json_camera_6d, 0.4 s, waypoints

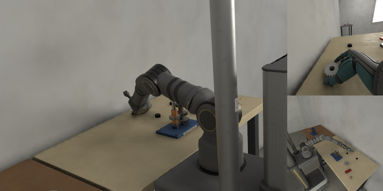R -20 73 1762, -40 42 82, 81 -26 53, 38, tips 13 4 105, 13 74 106, 6 37 62. Base. Camera 624, -11 -94 -31
{"arm": {"position": [-0.020, 0.073, 1.762], "rotation": [-0.434, -0.871, 0.231, 0.806, -0.261, 0.531], "gripper": 0.038, "thumb": [0.013, 0.004, 0.105], "index": [0.013, 0.074, 0.106], "middle": [0.006, 0.037, 0.062]}, "base": [0.000, 0.000, 0.000]}

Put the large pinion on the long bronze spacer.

{"arm": {"position": [-0.020, 0.073, 1.763], "rotation": [-0.433, -0.872, 0.229, 0.806, -0.261, 0.532], "gripper": 0.039, "thumb": [0.013, 0.004, 0.105], "index": [0.012, 0.072, 0.105], "middle": [0.006, 0.037, 0.063]}, "base": [0.000, 0.000, 0.000]}
